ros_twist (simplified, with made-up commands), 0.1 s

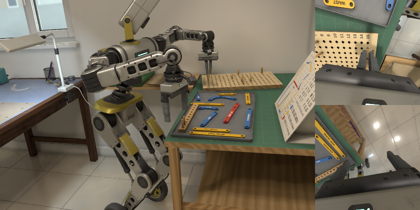R 490 -310 163, 0 0 -100, 0 -100 0, 110. L 256 433 112, 0 0 -100, -96 -30 0, 9. Base. Camera 1038 -1152 564, -56 75 -34, 82 57 -9

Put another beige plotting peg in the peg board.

right_twist: {linear: {x: 0.000, y: 0.000, z: 0.000}, angular: {x: 0.00, y: 0.00, z: 0.00}}
right_gripper: {position: 0.110}
left_twist: {linear: {x: -0.029, y: 0.044, z: -0.089}, angular: {x: 0.00, y: 0.00, z: 0.00}}
left_gripper: {position: 0.000}
cmd_vel: {linear: {x: 0.000, y: 0.000}, angular: {z: 0.00}}
